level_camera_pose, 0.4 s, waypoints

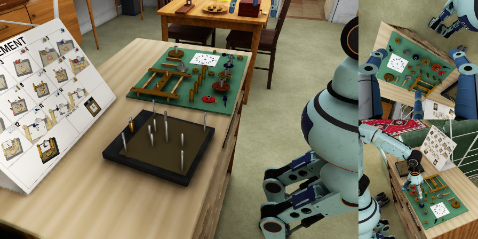R 253 249 951, 0 100 0, -31 0 -95, 139, tips 0 -78 147, 67 39 147, -67 39 147. Base. Camera 500, -1 61 79, 100 1 0
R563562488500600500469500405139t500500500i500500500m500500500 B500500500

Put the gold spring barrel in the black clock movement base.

R546571499500600500472500404106t500514500i483491500m517491500
